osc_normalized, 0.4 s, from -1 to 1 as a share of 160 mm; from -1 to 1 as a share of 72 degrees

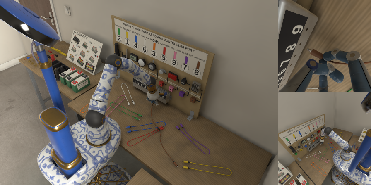R 583 -29 54, 26 1 -96, -96 -4 -26, 14, tips 0 29 102, 8 0 133, -8 0 133. Base. Camera -415 -755 1236, 56 50 -66, 67 -74 1

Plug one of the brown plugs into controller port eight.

[0.073, 0.012, 0.007, -0.007, 0.008, -0.019, 0.99, 0.000, 0.000, 0.000, 0.000, 0.000, 0.000, 0.000, 0.000, 0.000, 0.000, 0.000, 0.000]
